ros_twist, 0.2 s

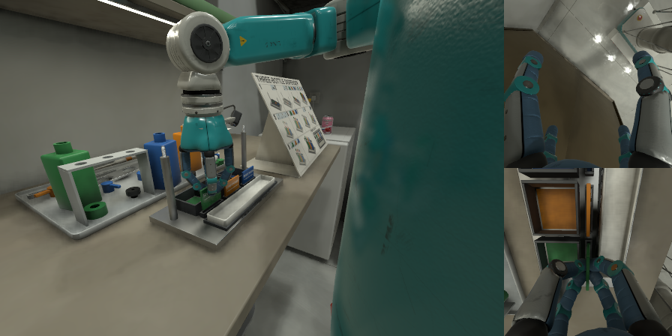R 351 -324 62, 2 -5 -100, -73 68 -5, 3, tips 0 -8 123, 8 0 123, 0 8 123, -9 0 122. L 358 397 277, 0 0 -100, 0 -100 0, 126, tips 0 73 123, 73 0 123, 0 -73 123, -73 0 123. Base. Head -60 20. Camera 123 -80 219, 47 -81 -35, -86 -51 0

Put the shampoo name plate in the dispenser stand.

right_twist: {linear: {x: 0.002, y: 0.001, z: 0.000}, angular: {x: -0.12, y: 0.02, z: 0.04}}
right_gripper: {position: 0.000}
right_thumb: {thumb_x: 0.000, thumb_y: -0.005, thumb_z: 0.000}
right_index: {index_x: 0.000, index_y: 0.000, index_z: 0.000}
right_middle: {middle_x: 0.000, middle_y: 0.000, middle_z: 0.000}
right_ring: {ring_x: 0.000, ring_y: 0.000, ring_z: 0.000}
left_twist: {linear: {x: 0.000, y: 0.000, z: 0.000}, angular: {x: 0.00, y: 0.00, z: 0.00}}
left_gripper: {position: 0.126}
left_thumb: {thumb_x: 0.000, thumb_y: 0.000, thumb_z: 0.000}
left_index: {index_x: 0.000, index_y: 0.000, index_z: 0.000}
left_middle: {middle_x: 0.000, middle_y: 0.000, middle_z: 0.000}
left_ring: {ring_x: 0.000, ring_y: 0.000, ring_z: 0.000}
cmd_vel: {linear: {x: 0.000, y: 0.000}, angular: {z: 0.00}}
head: {pan: 0.00, tilt: 0.00}
